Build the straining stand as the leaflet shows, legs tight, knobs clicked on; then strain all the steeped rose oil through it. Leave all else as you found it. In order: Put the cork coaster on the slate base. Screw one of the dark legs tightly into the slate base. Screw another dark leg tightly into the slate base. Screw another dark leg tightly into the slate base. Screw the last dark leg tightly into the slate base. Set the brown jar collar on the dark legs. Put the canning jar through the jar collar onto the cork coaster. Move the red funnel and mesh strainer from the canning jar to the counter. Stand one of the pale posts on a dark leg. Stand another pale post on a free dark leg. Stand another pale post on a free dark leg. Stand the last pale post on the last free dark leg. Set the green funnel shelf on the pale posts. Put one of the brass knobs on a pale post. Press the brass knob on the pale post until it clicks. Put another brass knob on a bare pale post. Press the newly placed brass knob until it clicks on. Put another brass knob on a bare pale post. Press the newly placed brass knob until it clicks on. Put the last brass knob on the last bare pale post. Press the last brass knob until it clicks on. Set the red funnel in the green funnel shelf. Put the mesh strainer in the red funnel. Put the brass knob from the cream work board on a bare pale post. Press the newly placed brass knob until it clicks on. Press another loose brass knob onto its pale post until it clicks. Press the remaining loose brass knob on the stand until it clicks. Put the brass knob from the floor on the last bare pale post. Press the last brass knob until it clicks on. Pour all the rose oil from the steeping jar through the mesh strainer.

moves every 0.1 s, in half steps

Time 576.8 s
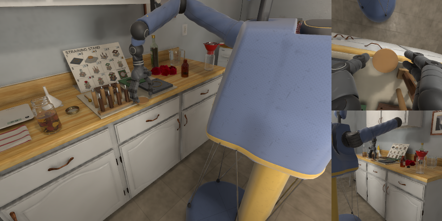C531 R460618478506600492436498424091t500442676i515556678m485556678e521499566

hold
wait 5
R501500496
R501504496
R500508497
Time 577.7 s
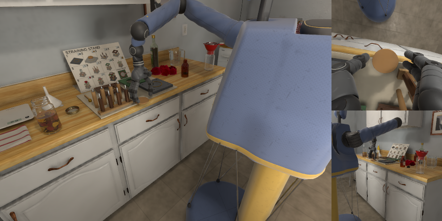C531 R460618478506600492436498424091t500442676i515556678m485556678e521500566

R500510497
R500510497
R502510497
R502510497
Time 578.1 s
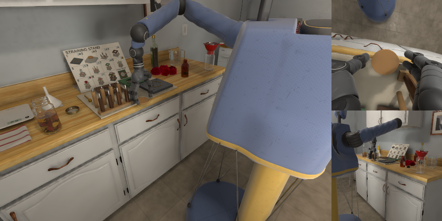C531 R460621478506600492436498424091t500442676i515556678m485556678e520501566

R500510497
R500510497
R500510497
R501510496
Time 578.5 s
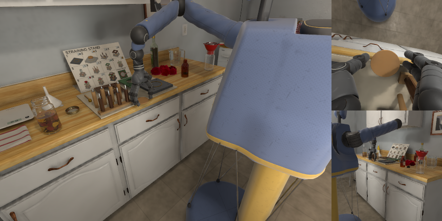C531 R460624478506600492436498424091t500442676i515556678m485556678e519503566

R501510496
R501510498
R501506498
R501498498
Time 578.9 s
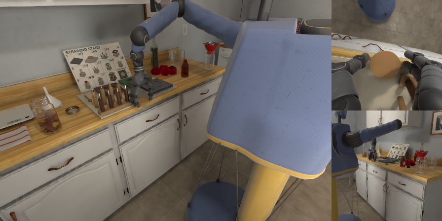C531 R460625478506600492436498424091t500443676i515556678m485557678e519505567

Rt500499501
hold
hold
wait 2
Rt500502500i500497500m500496500
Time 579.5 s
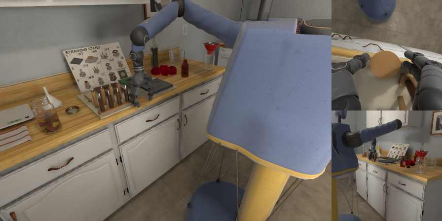C531 R460625478506600492436498423092t500442677i515556678m485557678e519504566

R500498497t500511500i500488500m500488500
Rm500488500
Rt500511500i500488500m500488500
Rt500500499i500501500m500499500
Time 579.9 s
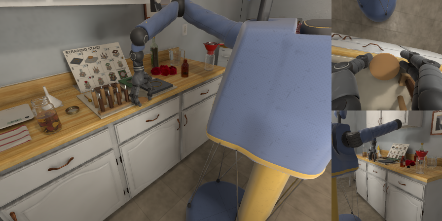C531 R460625478506600492436498424072t500451677i515544678m485546678e519504566

Rt500501500i500501500m500499500
R502496497t500504499i500500499m500498499
R502482497m500498500
R501464498t500507500i500495500m500495500
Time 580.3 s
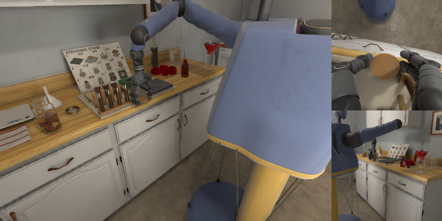C531 R460623478506600492436498424071t500452676i515544677m485547678e519504567

R505452506498500499500t500506500i500495500m500493500
R512450521498500496500
R521452551496500495500t500505499i500497500m500491499e554478535
R531456578496500495500t500506499i500498500e573480550
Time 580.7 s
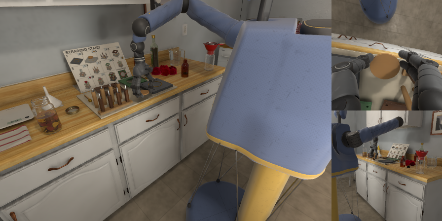C531 R463613486508599490435498424067t500453677i515540678m485547678e526499570

R539468597495500494500i500498500m500491499e583492560
R539480605495500494500e585492557
R538492609495500494500e584474541
R537496608498500493500e579474535
